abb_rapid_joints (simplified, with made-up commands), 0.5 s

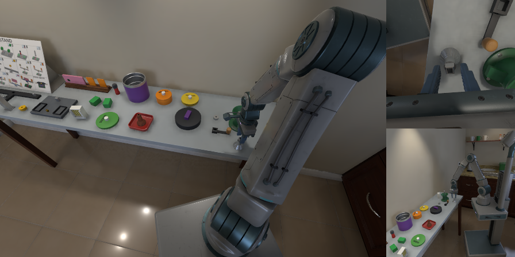R joints 53 26 25 128 -23 29 -91, 392 -203 873, 0 -1 -100, 99 -15 1, 36. Torso joints 508. Base. Head -15 51. Camera -3 131 1514, 61 -16 -78, -26 -97 0
MoveAbsJ [52.6,26.4,24.7,128.0,-23.4,29.3,-91.2], v10, fine, tool0;
g_MoveTo 35.6;
Set_torso [507.9];
Set_base [0.0,0.0,0.0];
Set_head [-14.9,51.0];

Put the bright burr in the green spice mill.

MoveAbsJ [51.5,27.8,23.5,128.1,-24.6,27.7,-90.0], v30, fine, tool0;
Set_head [-14.9,50.8];
